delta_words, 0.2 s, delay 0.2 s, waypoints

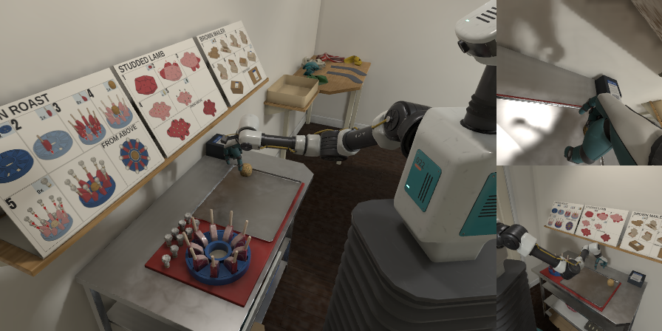R -38 742 1149, 10 99 -8, -62 13 78, 45, tips 15 6 124, 15 88 126, 7 43 74, -10 41 66, -21 39 59. Base. Camera 884, 2 54 84, 100 -3 0

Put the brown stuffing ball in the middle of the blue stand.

R right 44 down 23 away 100 tipaway 5 cw 2 tipleft 5 close 1t500500500i500500500m500500500l499500500 B500500500
